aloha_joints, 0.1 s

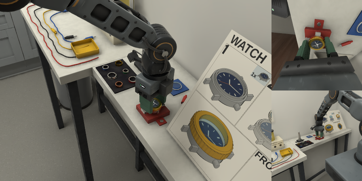R joints 1 52 77 0 51 61, 612 -11 41, 0 0 -100, 88 47 0, 47. Torso joints 535. Camera 386 -520 578, 24 70 -67, 95 -32 1
[0.020, 0.909, 1.342, 0.000, 0.894, 1.063, 0.50, 0.535]

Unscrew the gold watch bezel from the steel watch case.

[0.019, 0.909, 1.343, -0.002, 0.893, 0.550, 0.39, 0.535]
